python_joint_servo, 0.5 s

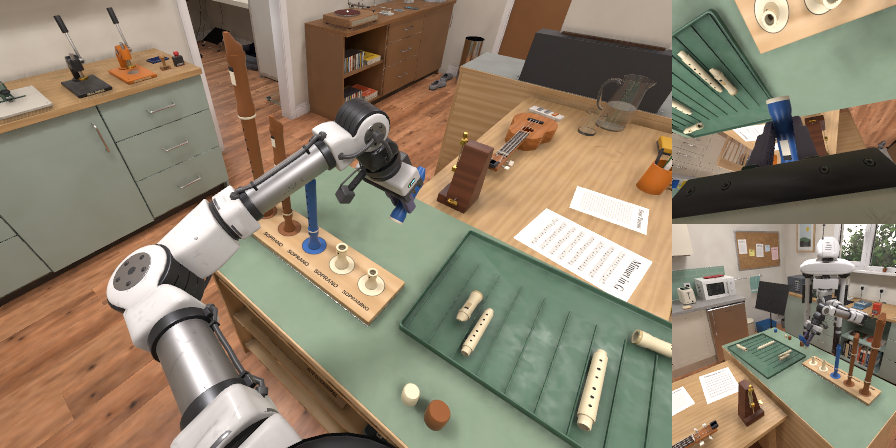R joints -49 81 71 108 -88 -81 -12, 771 -108 220, 26 -42 -87, 72 68 -12, 25. Torso joints 672. Base. Camera 252 4 648, 73 3 -69, 5 -100 0
arm.servo_j([-0.858, 1.421, 1.239, 1.881, -1.540, -1.416, -0.206])
arm.gripper.move(0.025)
torso.move(0.672)
base.move(0.000, 0.000, 0.000)

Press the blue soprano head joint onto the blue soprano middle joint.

arm.servo_j([-1.110, 1.250, 1.097, 1.938, -1.601, -1.262, 0.118])
arm.gripper.move(0.000)
torso.move(0.669)
